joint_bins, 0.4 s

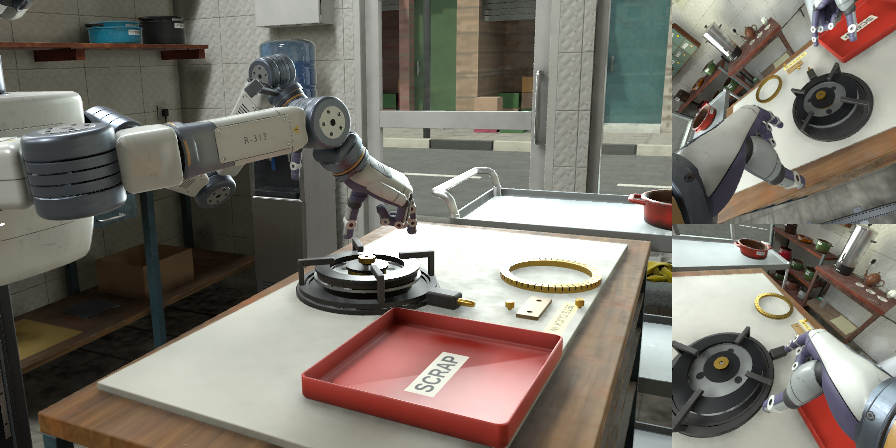R joints 93 -10 -85 57 86 -53 40, 577 272 153, -22 30 -93, 81 59 0, 59, tips 15 -4 125, 15 97 126, 6 43 74, -10 40 66, -21 39 60. L joints -20 64 63 125 80 -101 14, 353 478 195, 0 -2 -100, -100 -3 0, 59, tips 15 4 125, 15 -97 126, 6 -43 74, -10 -40 66, -21 -39 60. Torso joints 644. Base. Camera 996 -660 406, -46 86 -23, 89 46 -3

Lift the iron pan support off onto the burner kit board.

115 124 120 130 114 139 136 89 128 139 129 128 115 129 128 128 128 128 128 128 128 128 128 126 118 105 131 101 153 173 89 128 117 129 128 141 129 128 128 128 128 128 128 128 128 128 128 128 128 128
